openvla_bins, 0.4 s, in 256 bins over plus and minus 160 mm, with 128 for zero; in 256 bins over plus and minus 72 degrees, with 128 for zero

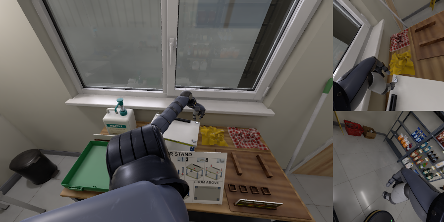R 544 393 293, 0 78 62, 43 56 -71, 7, tips 15 31 125, 16 62 125, 6 44 75, -9 41 66, -21 39 59. L 218 52 868, 0 78 63, -94 22 -27, 14, tips 14 -26 125, 15 -68 126, 6 -44 74, -10 -40 66, -22 -39 60. Base. Head 72 39. Camera 830, 0 -78 -63

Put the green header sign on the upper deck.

128 128 128 128 128 128 18 128 128 128 128 128 128 128 128 128 128 128 128 128 128 128 128 125 126 128 128 128 40 129 129 128 128 126 129 128 128 128 128 128 128 128 128 128 128 128 128 128 128
